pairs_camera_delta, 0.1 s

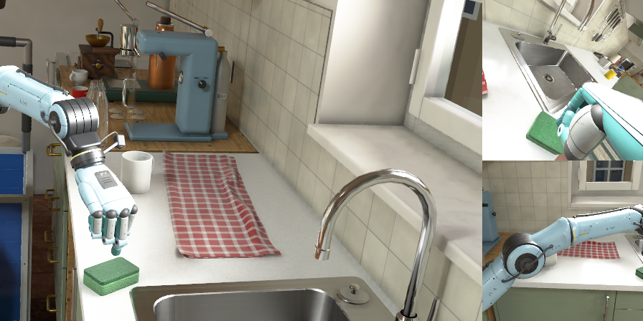R -249 169 1311, -11 94 34, 72 31 -63, 0, tips 25 53 98, 20 60 149, 7 52 90, -12 48 78, -26 46 71. Camera 711, 11 -93 -34

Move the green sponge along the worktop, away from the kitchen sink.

position x=+0 y=+0 z=+0 grip=+44 thumb thumb_x=-5 thumb_y=-38 thumb_z=+50 index index_x=+2 index_y=+45 index_z=+4 middle middle_x=-2 middle_y=+33 middle_z=+51 ring ring_x=+0 ring_y=-1 ring_z=+1 little little_x=+0 little_y=+0 little_z=+0
